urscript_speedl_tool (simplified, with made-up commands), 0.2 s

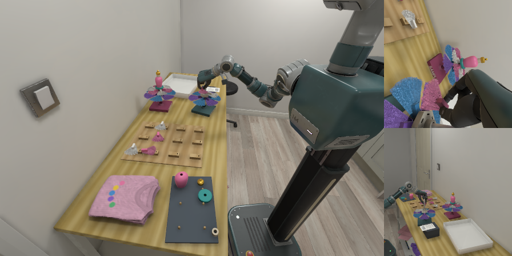R 72 446 1019, -9 86 49, -99 -5 -10, 0, tips 15 36 124, 16 57 125, 7 44 65, -10 42 58, -21 41 53. Base. Camera 634, 1 60 80, 100 -2 0

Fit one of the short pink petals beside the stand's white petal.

speedl(in_tool([0.010, -0.097, 0.065, 0.11, 0.01, 0.02]), a=5)
rq_move(255)
set_thumb([0.000, 0.000, 0.000])
set_index([0.000, 0.000, 0.000])
set_middle([0.000, 0.000, 0.000])
set_ring([0.000, 0.000, 0.000])
set_little([0.000, 0.000, 0.000])
set_base([0.000, 0.000, 0.00])
